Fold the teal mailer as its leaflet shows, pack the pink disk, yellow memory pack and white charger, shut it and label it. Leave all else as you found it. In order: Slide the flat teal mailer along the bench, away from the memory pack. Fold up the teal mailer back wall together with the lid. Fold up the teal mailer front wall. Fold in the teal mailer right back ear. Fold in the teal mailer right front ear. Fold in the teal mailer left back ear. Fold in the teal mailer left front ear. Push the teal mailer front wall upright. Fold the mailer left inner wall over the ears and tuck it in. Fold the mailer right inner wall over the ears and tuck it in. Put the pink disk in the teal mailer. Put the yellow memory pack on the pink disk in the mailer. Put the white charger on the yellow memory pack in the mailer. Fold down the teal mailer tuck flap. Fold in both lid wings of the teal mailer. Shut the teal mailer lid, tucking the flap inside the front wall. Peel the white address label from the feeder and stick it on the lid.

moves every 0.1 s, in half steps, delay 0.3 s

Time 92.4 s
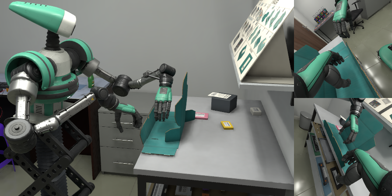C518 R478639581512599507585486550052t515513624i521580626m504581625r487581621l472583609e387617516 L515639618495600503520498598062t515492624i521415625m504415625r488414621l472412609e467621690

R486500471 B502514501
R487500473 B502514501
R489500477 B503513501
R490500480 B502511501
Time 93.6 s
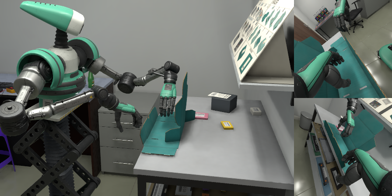C518 R478638581512599507585486551052t515513624i521580626m504581625r487581621l472583609e381605521 L520639630495600503520498598062t515492624i521415625m504415625r488414621l472412609e472621702

L492494497505476502500t500503500i500497500m500497500r500497500l501499500
L486490492510454503500t500509500i500491500m500491500r500491500l500495499
L483490490510446505500t500514500i500489500m500486500r500486500l500491497
L485490489510444505500t501516499i500487500m500483500r500484500l499486494
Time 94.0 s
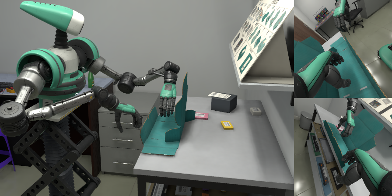C518 R478639580512599507585486551052t515513624i521580626m504581625r487581621l472583609e381605521 L520639630495600503518498598063t515492624i521415625m504415625r488414621l472412609e472622702

L486490491510444505500t501512499i500490500m500487500r500490500
L486490491510444505500r500494500l499492496
L486488491510444505500i500496499r500497500l500497498
L486488491510444505500t500501500
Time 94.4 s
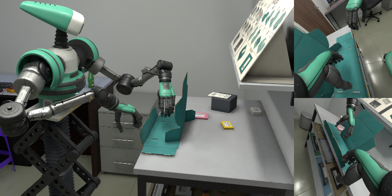C518 R478639580512599507585486551052t515513624i521580626m504581625r487581621l472583609e381605521 L517637628490599509477489597093t515508624i521400626m504398625r487398622l472401605e469625703

L484490491510444505500
L485490489510446505500
L486490491510446505500
L486492491510446505500l500501501
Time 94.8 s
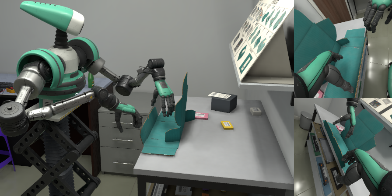C518 R478639580512599507585486551052t515513624i521580626m504581625r487581621l472583609e381605521 L514635627483598511444481581096t515512623i521396625m504394625r487394622l472396602e469625702

L481500490510450505500
L475512491508458503500l500499500e503496492
L465534494504470499500l500499500e494508513
L460552496500480496500
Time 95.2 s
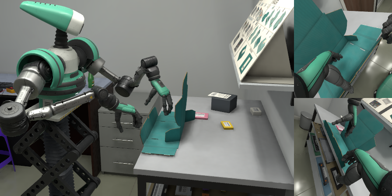C518 R478639580512599507585486551052t515513624i521580626m504581625r487581621l472583609e381605521 L510633624475596510415473546096t515512623i521395624m504394625r487393622l472396602e469625694

L459558499498486494500
L463554499499492496500
L472546500499496498500
L479540502
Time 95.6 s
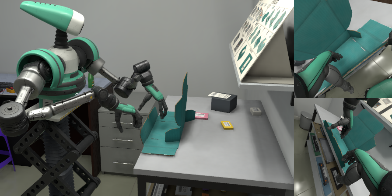C518 R478639580512599507585486551052t515513624i521580626m504581625r487581621l472583609e381605521 L503641623475597507407474526096t515512623i521394624m504394625r487393622l472396602e466630697

L478526504
L477510507
L475502508
L472500507
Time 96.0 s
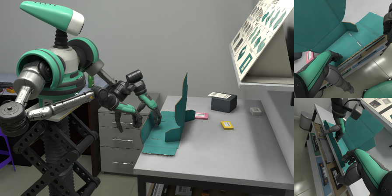C518 R478639580512599507585486551052t515513624i521580626m504581625r487581621l472583609e381605521 L497651623477597506406476523096t515512623i521394624m504394625r487393622l472395602e461634701

L470500505
L470498505
L469498508
L471500507
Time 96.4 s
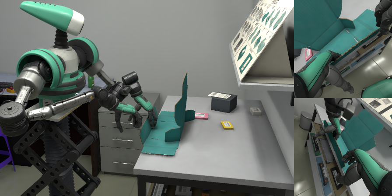C518 R478639580512599507585486551052t515513624i521580626m504581625r487581621l472583609e381605521 L491652625477597506406476523096t515512623i521394624m504393625r487393622l472395602e459636702

L478498504
L492494501
L517490495
L538488492
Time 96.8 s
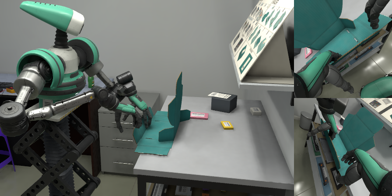C518 R478639580512599507585486551052t515513624i521580626m504581625r487581621l472583609e381605521 L485651626477597506406476523096t515512623i521394624m504393625r487393622l472395602e457637704

L530490495
hold
hold
hold
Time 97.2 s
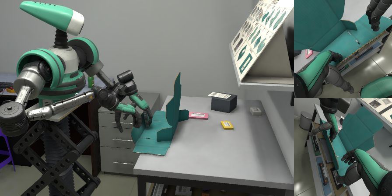C518 R478639580512599507585486551052t515513624i521580626m504581625r487581621l472583609e381605521 L489649625477597506406476523096t515512623i521394624m504393625r487393622l472395602e459636702

Re500514504 L500500500
Re500538515
Re499560526
Re501568536
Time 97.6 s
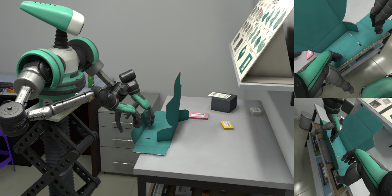C518 R478638580512599507585486551052t515513624i521580626m504581625r487581621l472583609e381606521 L490649625477597506406476523096t515512623i521394624m504393625r487393622l472395602e459636702

Re503572542
Re508570546
Re510570552
Re512566558
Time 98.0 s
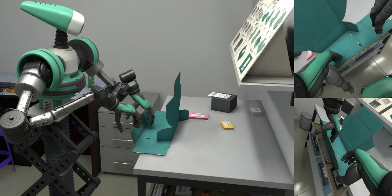C518 R478638580512599507585486551052t515513624i521580626m504581625r487581621l472583609e381620528 L490649625477597506406476523096t515512623i521394624m504393625r487393622l472395602e459635702

Re512550547
hold
hold
hold
